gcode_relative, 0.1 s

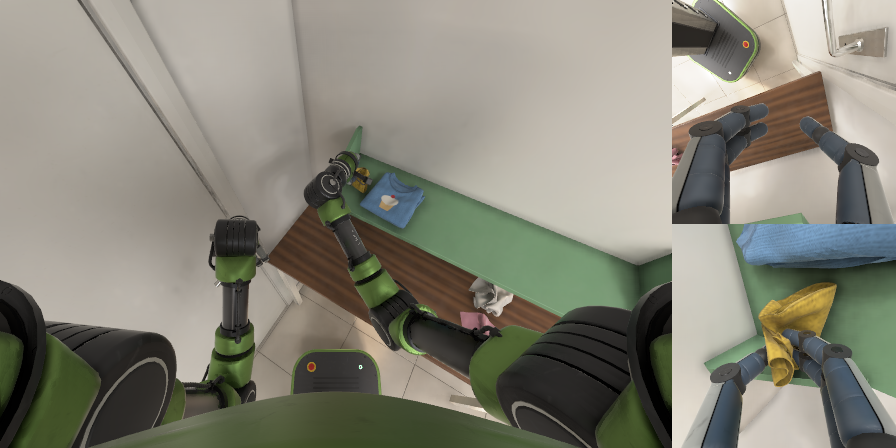R 670 -56 1235, 61 -27 -74, -63 40 -66, 0, tips 0 -8 145, 12 6 147, -12 6 147. L 412 227 1177, 7 -4 -100, 83 55 4, 34, tips 0 26 145, 12 -25 146, -12 -25 146. Base. Camera 102 1 1831, 52 0 -85, 0 -100 0

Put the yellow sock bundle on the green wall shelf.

T1 G91 G1 X-1.2 Y0.3 Z-2.1 A0.5 B0.6 C-0.1 S0.0
T2 G91 G1 X0.0 Y0.0 Z0.0 A0.0 B0.0 C0.0 S34.0
